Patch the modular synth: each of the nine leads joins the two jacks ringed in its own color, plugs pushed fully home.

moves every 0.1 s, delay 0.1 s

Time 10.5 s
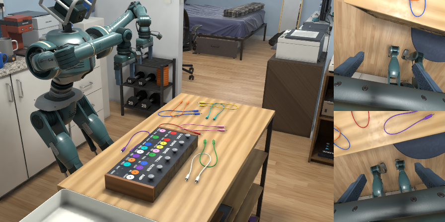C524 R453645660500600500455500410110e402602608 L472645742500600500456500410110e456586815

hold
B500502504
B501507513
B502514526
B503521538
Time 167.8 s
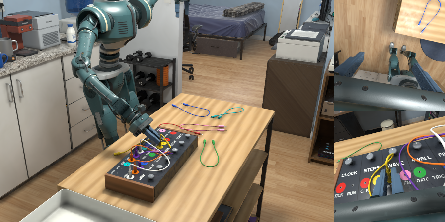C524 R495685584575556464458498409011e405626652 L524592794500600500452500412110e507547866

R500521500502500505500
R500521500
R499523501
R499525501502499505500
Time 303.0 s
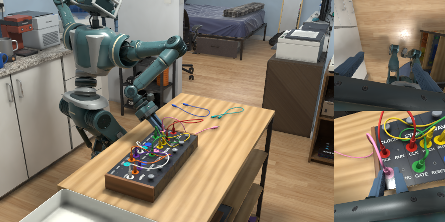C524 R497690622564571469458499409021e513606671 L410625848500600500574500433110e336580848

R494491506
R487480509
R481470512500501500500
R481467511501503502500
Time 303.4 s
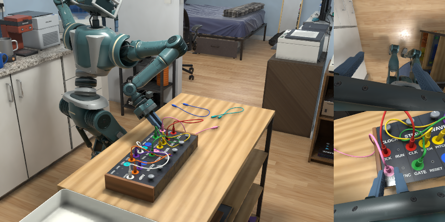C524 R494686624564571469458499409022e513605672 L410625848500600500574500433110e336580848

R490464510504508505500
R501462510506513509506
R512465510509519512500 L500501501
R519473510512524514500
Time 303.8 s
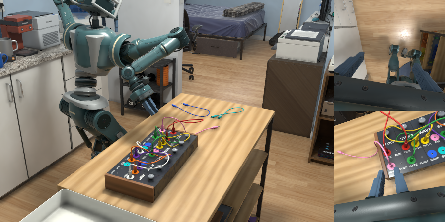C524 R490670628555576466448499415024e517595684 L410625848500600500574500433110e336580848

R524483510514526514500
R525492510515527513500
R525499511517527512500
R526501512518528511500
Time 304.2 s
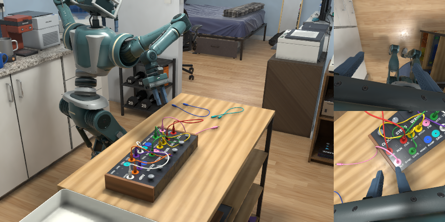C524 R499662633525591467421500439028e520587712 L410625848500600500574500433110e336580848

R527502513519528509500
R528502514520528506500
R528501514521528504500
R529502514520528502500
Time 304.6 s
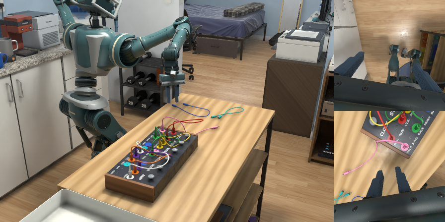C524 R510662638503599487403499474028e523592717 L410625848500600500574500433110e336580848

R530506514520527500500
R531512514520526498500
R530525512518525497500
R529537511517524496500
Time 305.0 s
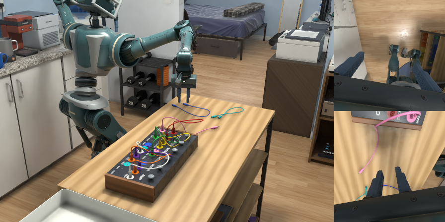C524 R523665644502599516401500513028e524595709 L410625848500600500574500433110e336580848

R529542511516523494500
R530540511516524492500
R533533511516525490500
R535525510515526489500
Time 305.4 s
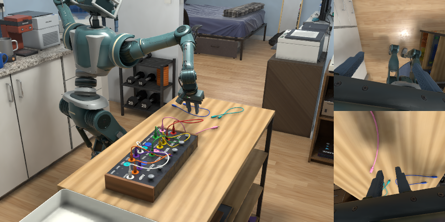C524 R536682649518592536411499547028e523600697 L410625848500600500574500433110e336580848

R535520509514526488500
R532518508512524487500
R526515505509520489500
R519511503506514492500
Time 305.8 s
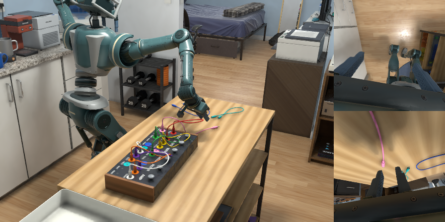C524 R550691653547577542434500575028e521602689 L410625848500600500574500433110e336580848

R510506502503508495500
hold
hold
hold
